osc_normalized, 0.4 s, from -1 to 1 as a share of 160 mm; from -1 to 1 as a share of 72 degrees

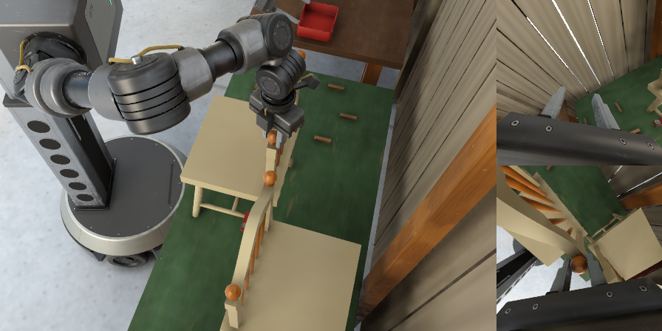R 539 -317 528, 0 0 -100, 71 -70 0, 28. L 634 142 482, 87 -27 -42, -49 -59 -64, 50. Base. Camera 468 -892 1375, 1 51 -86, 100 -1 1

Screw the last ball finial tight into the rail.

[0.000, 0.000, 0.000, 0.000, 0.000, -0.152, 1.00, 0.000, 0.000, 0.000, 0.000, 0.000, 0.000, 0.09, 0.000, 0.000, 0.000]
